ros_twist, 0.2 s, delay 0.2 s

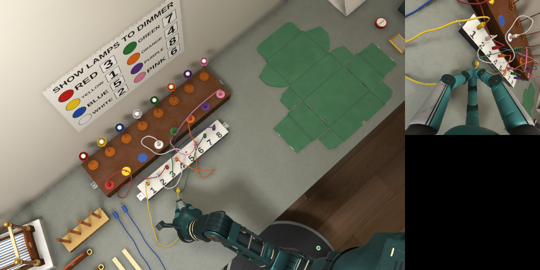R 494 -48 862, 50 -41 -76, -26 -91 32, 0, tips 0 -7 155, 5 3 154, -6 4 155. Base. Camera 352 89 2211, 13 -27 -96, -91 -41 0

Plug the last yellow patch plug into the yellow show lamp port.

twist: {linear: {x: -0.040, y: 0.030, z: -0.059}, angular: {x: 0.00, y: 0.00, z: 0.00}}
gripper: {position: 0.015}
thumb: {thumb_x: 0.000, thumb_y: 0.000, thumb_z: 0.000}
index: {index_x: 0.000, index_y: 0.000, index_z: 0.000}
middle: {middle_x: 0.000, middle_y: 0.000, middle_z: 0.000}
cmd_vel: {linear: {x: 0.000, y: 0.000}, angular: {z: 0.00}}
